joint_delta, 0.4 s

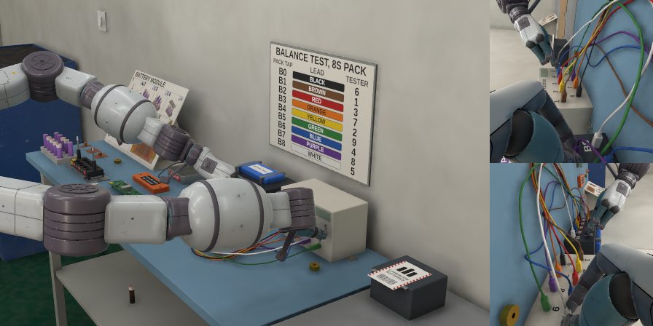R joints -52 117 79 57 159 -51 -141, 942 -582 83, 80 4 -60, 1 100 7, 0, tips 21 45 153, 25 70 155, 8 56 78. L joints 139 3 -118 74 40 -16 17, 948 -280 83, 79 -7 -61, 1 100 -9, 0, tips 21 -45 153, 24 -71 155, 9 -56 78. Torso joints 275. Base. Camera -25 -1702 763, 53 78 -32, 83 -56 0

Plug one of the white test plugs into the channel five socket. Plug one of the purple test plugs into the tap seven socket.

R492521504465507489491500t503523492i504477490m500500500 L501498497498504503499500t507477491i504523491m500500500 B500500500
